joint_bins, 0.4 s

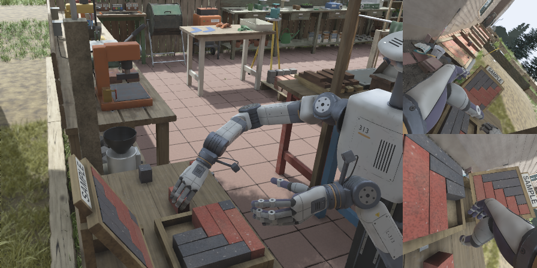R joints 29 65 -35 107 51 -47 -10, 583 -354 131, 34 -26 -90, 76 64 10, 61, tips 15 9 124, 21 85 125, 4 85 126, -13 85 121, -28 88 109. L joints 34 15 -31 127 11 -67 109, 562 -4 378, 43 -89 -16, -90 -44 3, 96, tips 15 12 123, 21 -106 124, 4 -106 125, -13 -107 122, -28 -104 102. Torso joints 781. Base. Camera 1086 492 887, -49 -74 -45, -84 54 4

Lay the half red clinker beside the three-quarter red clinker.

115 135 140 136 91 99 189 166 128 128 128 128 128 128 128 129 128 128 129 128 128 128 128 128 128 128 128 128 128 128 255 128 128 128 128 128 128 128 128 128 128 128 128 128 128 128 128 128 128 128
